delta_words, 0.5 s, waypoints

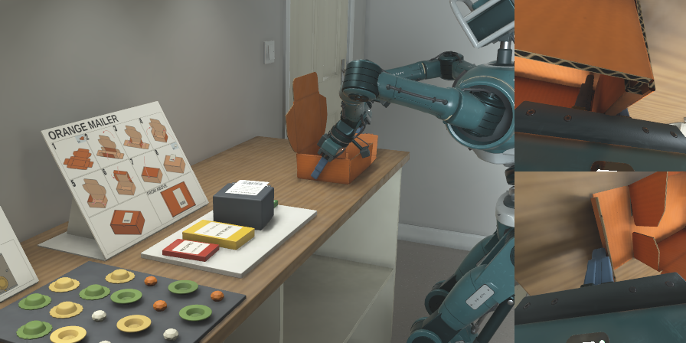R 339 494 2177, -20 88 -44, -37 -48 -79, 0. L 179 525 1867, -45 87 22, -43 0 -90, 22. Base. Camera 548, 0 27 96, 100 0 0

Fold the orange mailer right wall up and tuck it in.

R left 4 down 42 near 13 tipaway 14 tipright 7 L left 1 down 11 tipleft 1 B500500500
